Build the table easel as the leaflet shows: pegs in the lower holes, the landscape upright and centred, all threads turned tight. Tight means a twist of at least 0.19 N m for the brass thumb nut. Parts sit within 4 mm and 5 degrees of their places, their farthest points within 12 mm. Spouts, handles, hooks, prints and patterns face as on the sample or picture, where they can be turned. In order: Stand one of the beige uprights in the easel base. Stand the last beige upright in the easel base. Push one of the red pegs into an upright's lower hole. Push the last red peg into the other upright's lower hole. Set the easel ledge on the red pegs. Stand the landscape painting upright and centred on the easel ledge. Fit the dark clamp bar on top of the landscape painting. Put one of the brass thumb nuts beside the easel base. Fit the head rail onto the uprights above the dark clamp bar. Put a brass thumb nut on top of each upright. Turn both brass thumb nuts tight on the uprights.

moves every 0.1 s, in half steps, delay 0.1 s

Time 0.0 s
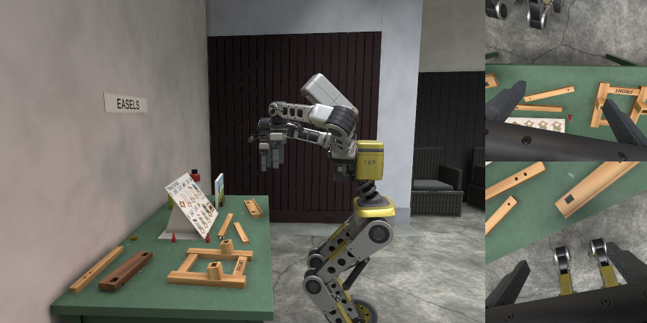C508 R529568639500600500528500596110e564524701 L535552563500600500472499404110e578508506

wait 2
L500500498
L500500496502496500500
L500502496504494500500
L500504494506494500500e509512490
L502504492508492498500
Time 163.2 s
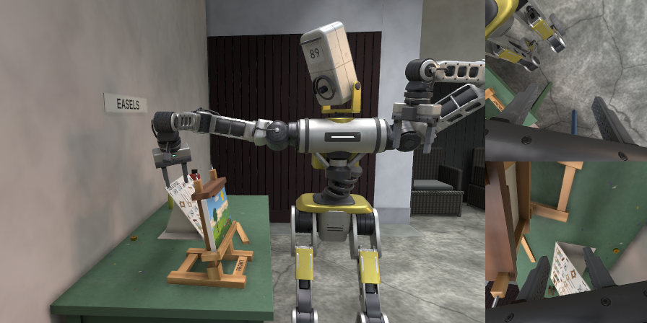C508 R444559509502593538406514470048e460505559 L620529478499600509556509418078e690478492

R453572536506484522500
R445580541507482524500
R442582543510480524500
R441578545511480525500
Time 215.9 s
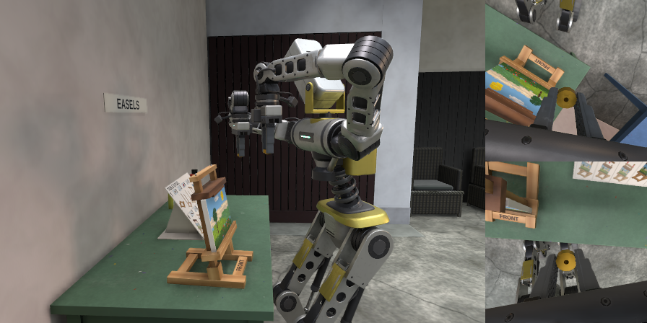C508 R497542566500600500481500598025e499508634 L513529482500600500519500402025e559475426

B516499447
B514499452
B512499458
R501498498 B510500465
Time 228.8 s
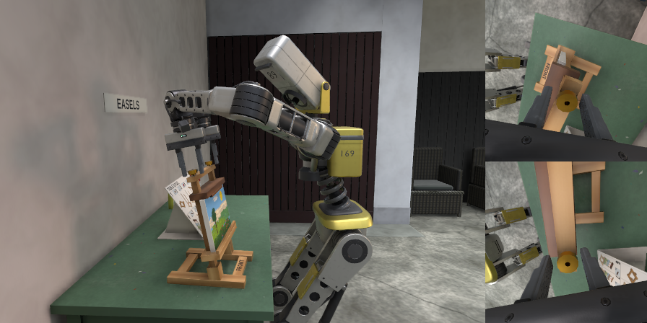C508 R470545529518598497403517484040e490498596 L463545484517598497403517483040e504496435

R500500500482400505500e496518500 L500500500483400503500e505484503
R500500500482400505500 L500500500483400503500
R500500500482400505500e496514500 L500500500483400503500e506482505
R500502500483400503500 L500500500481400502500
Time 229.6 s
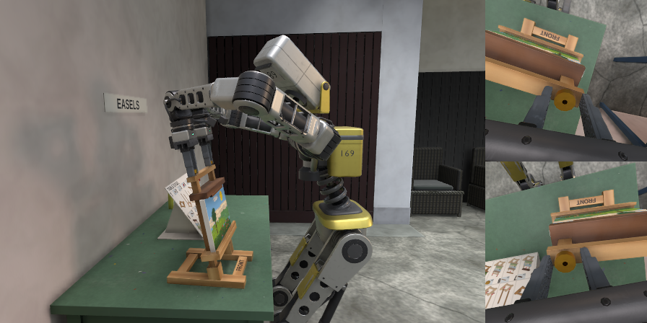C508 R470545529518598497512495401040e488505596 L463545484517598497513495401040e507488438

R500502500488442501500 L500500500490442502500
hold
R500500500
R500498500500500500495 L500500500500500500495
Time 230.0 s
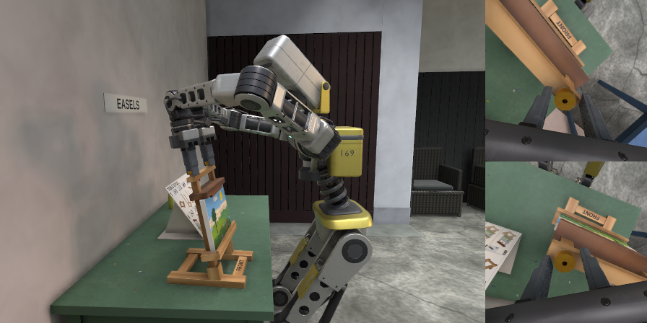C508 R470545529518598497546489412040e487507596 L463545484517598497547489412040e507487438

hold
R500500500500500500495 L500500500500500500495
hold
R500500500500502500495 L500500500500502500495
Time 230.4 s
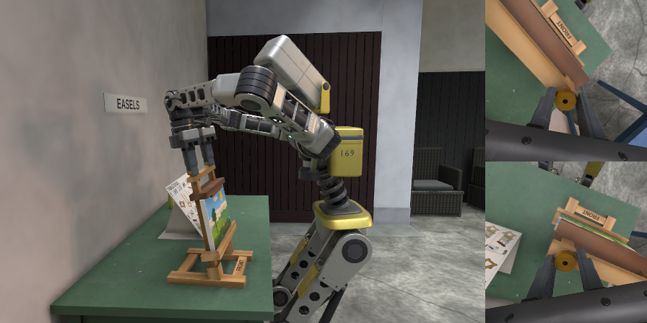C508 R470545529518598497546489412030e487507596 L463545484517598497547489412030e507487438

hold
R501500498500500500495 L500500500500500500495
hold
R500500500502506501500 L500500500500506500500
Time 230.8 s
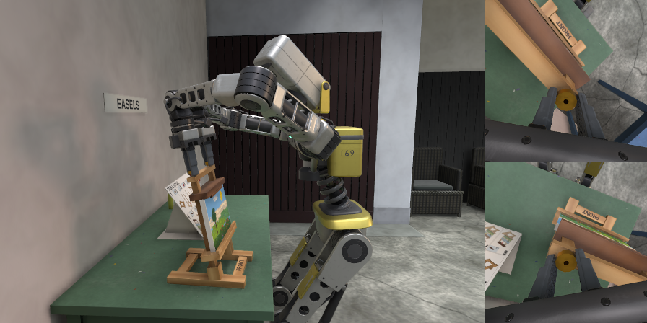C508 R470545529518598497546489412027e487507596 L463545484517598497547489412027e507487438

R500500500507540499500e503488504 L500500500507542499500e498502499
R500500500512576497500 L500500500514580498500
R500500500517590497500 L500500500517596497500
R500500500517594497500e505482503 L500500500517600497500e495516496
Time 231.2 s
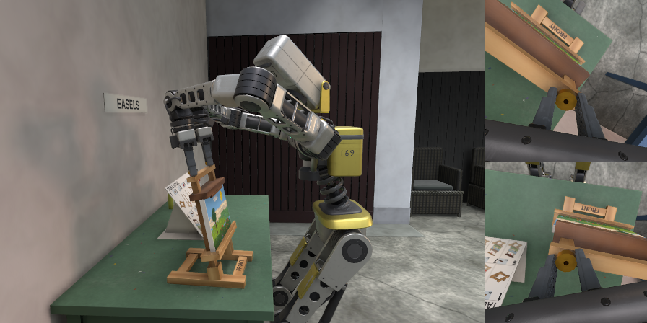C508 R470545529518598497509495401027e488505596 L463545484517598497508496400027e506490437

R500500500517594497500 L501500498517600497500
R500500500517594497500 L500500500516600499500
R500500500517594497500e505482503 L500500500516600499500e495514496
R500500500517594497500 L500500500517600497500
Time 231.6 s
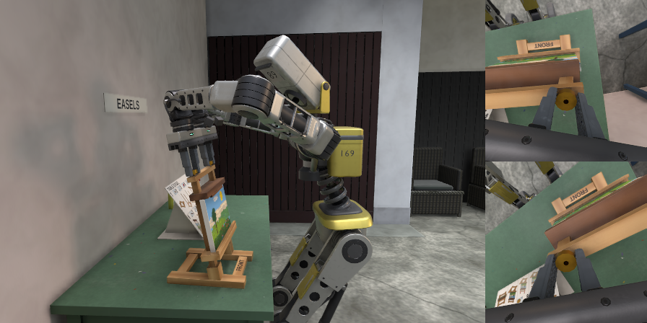C508 R470545529518598497442508419027e489501596 L463545484517598497438509422027e505494436

R500500500516594499500 L501500498517600497500e496510498
R500500500516596499500 L500500500516600499500
R500500500517596497500e508478502 L500500500516600499500
R500500500515594496500 L500500500519600498500
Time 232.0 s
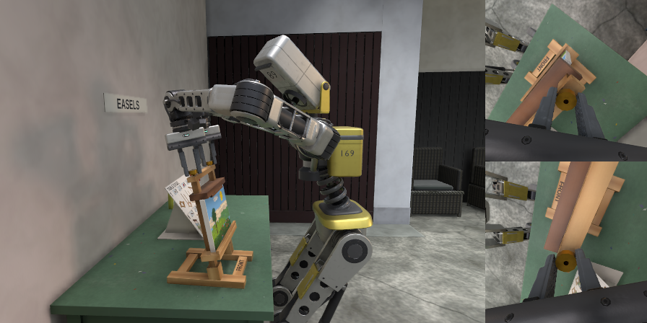C508 R471545529518598497404517478027e490497596 L463545484518598497402517487027e504497435

R500500500517594497500 L498500499519600498500
R500500500517594497500e510478498 L498500499518600500500e496510498
R500500500517594497500 L500500500518600500500
R500500500517594497500 L500500500518600500500
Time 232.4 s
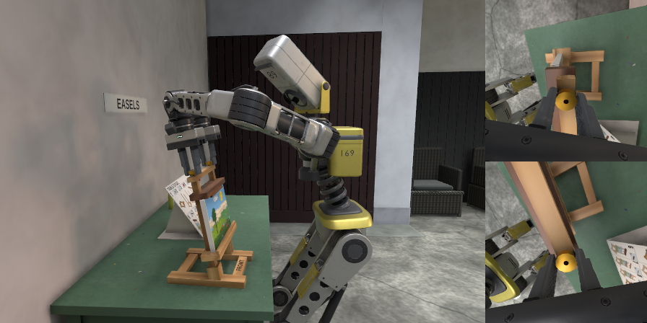C508 R471545529518598497414517548027e492492596 L463545484518598497421516560027e503500435

R500500500517594497500e511476496 L500500500519600498500e496510498
R500500500517594497500 L500500500519598498500
R500500500517594497500 L500500500519598498500
R500500500517594497500e512474493 L500500500519600498500e499510502
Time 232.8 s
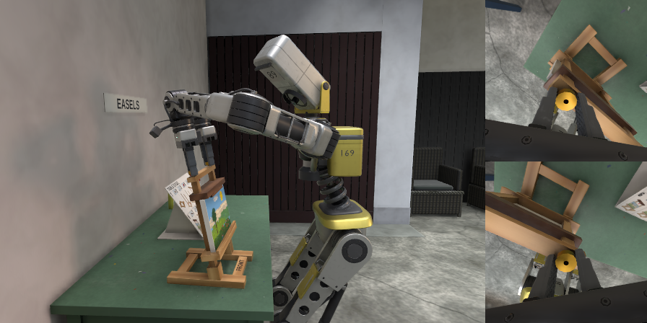C508 R471545529518598497467509594027e494488595 L463545484518598497484506598027e502503434

R500500500517596497500 L500500500519600498500
R500500500516588499513 L500500500516594499514
R500500500509554500500 L499500502510558498500
R500500500503520499500 L500500500504520500500
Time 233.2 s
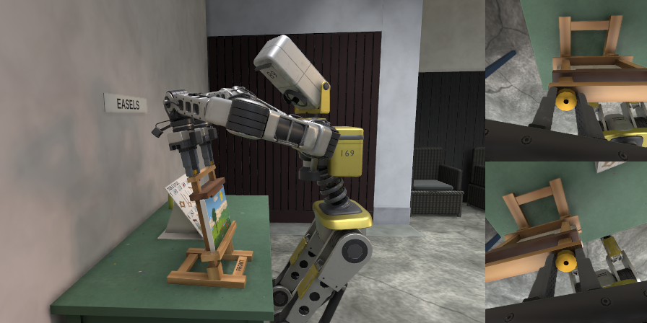C508 R470545529518598497532497595040e496484593 L463545484517598497551494586041e502505434

L500500500
R500500500500492500500 L500500500497494501500
R500500500493458501500e496504503 L500500500491458500500e503488504
R500500500486424502500 L500500500486420502500
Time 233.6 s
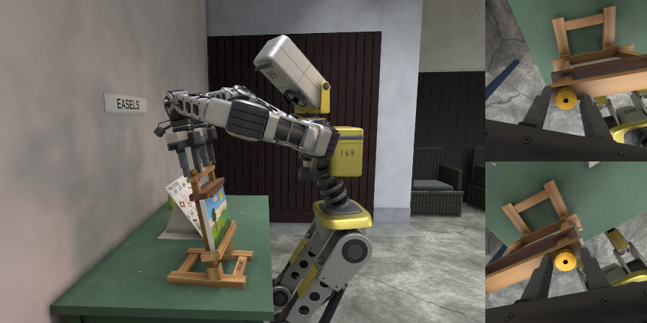C508 R471545529518598497530497596040e496484593 L463545484517598496549494587041e502504434

R500500500483410503500 L500500500483404503500
R500500500483406503500e489522508 L500500500483400503500e504488500
R500500500483406503500 L500500500483400503500
R500500500483406503500 L500500500481400502500
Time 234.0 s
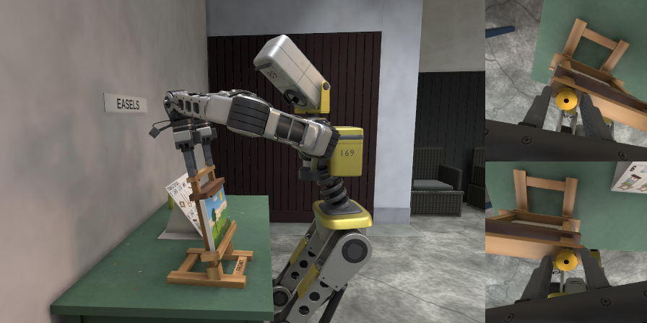C508 R470545529518598497463510592040e493489595 L463545484517598497479506598041e503502434

R500500500483406503500e491520505 L500500500481400502500e503486504
R500500500483406503500 L500500500481400502500
R500500500483406503500 L500500500483400503500
R500500500483406503500e492518503 L500500500483400503500e505484503
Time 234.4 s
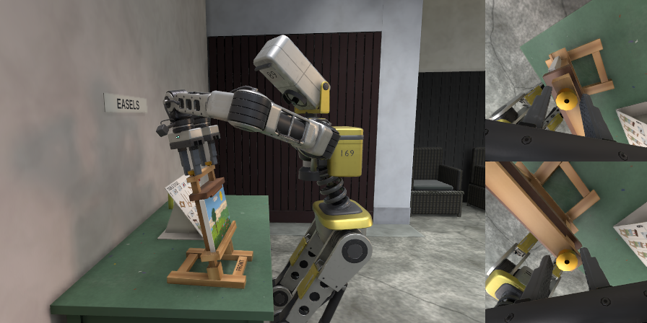C508 R471545529518598497412518544040e491495596 L463545484517598497418516555041e503499434

R500500500482406505500 L500500500481400502500
R500500500482406505500 L502500501481400502500
R500500500485406504500e494518499 L500500500481400502500e505484504
R500500500485406504500 L498500499483402503500
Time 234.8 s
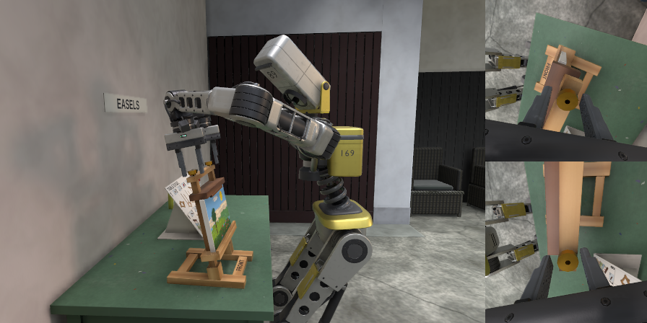C508 R470545529518598496405516474040e490498597 L463545484518598497403517482041e504496435

R500500500483406503500e496516500 L500498500483402503500
R500500500483406503500 L500500500481400502500
R500500500483406503500 L499500502481400502500e505480507
R500500500483404503500 L500500500483400503500
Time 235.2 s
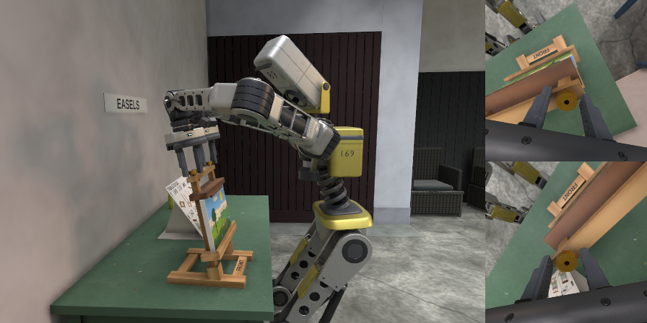C508 R471545529518598497446507416040e489502596 L463545484518598497442508419041e505492436

R500500500483404503500e496512498 L500500500483400503500
R500502500485406504500 L500500500481400502500
R501500498483406503500 L500500500481400502500e505480509
R500500500483412503500 L500500500483408503500
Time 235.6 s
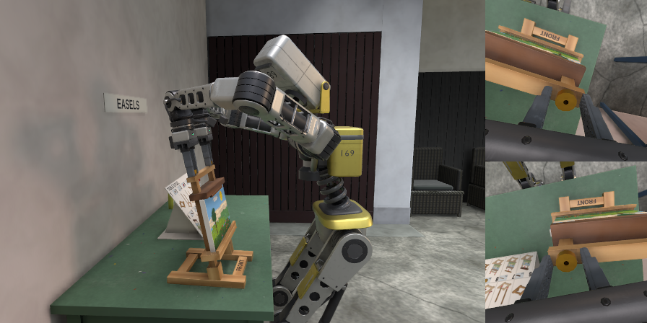C508 R470545529518598497514494401040e488506596 L463545484518598497513494401041e506488438

R500500500490446502500 L500500500490442502500
R500502500497482501500
L500500500
R500500500500500500500 L500500500500500500500
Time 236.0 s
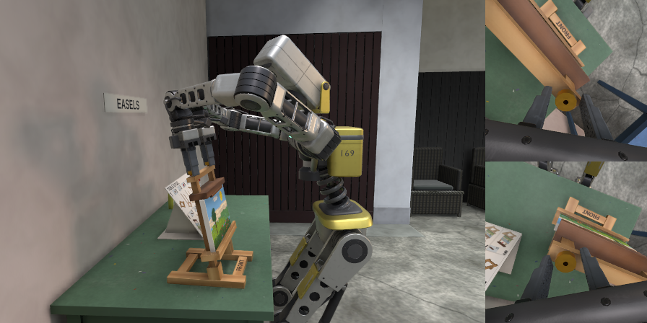C508 R470545529518598497546489412040e487507596 L463545484517598497547489412041e507487438

hold
R500498500500500500495 L500500500500500500495
hold
R500500500500500500495 L500500500500500500495
hold
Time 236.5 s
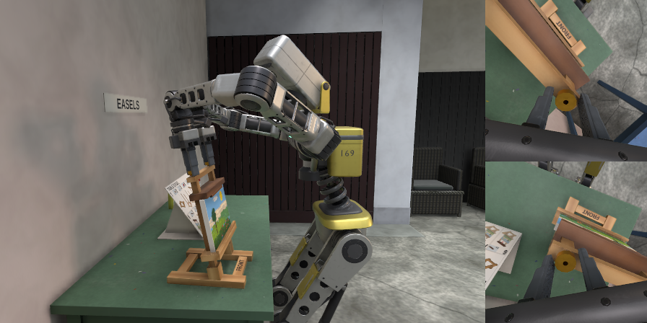C508 R470545529518598497546489412030e487507596 L463545484517598497547489412032e507487438

R500500500500500500495 L500500500500500500495
hold
R500500500500500500495 L500500500500500500495
hold
R500500500500506500500 L500500500500508500500
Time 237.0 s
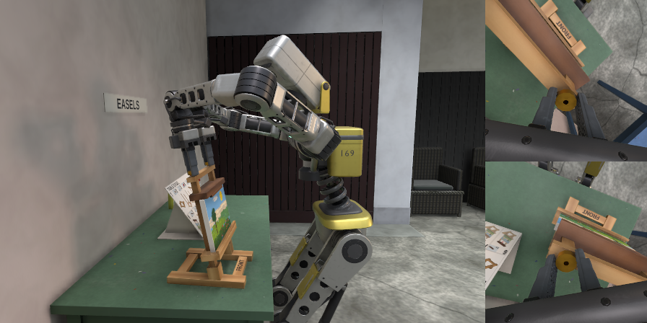C508 R470545529518598497546489412027e487507596 L463545484517598497547489412027e507487438

R500500500507540499500e503488504 L500500500507542499500
R500500500514574498500 L500500500514580498500
R500500500517590497500 L500500500517596497500e496514494
R500500500517594497500 L500500500517600497500
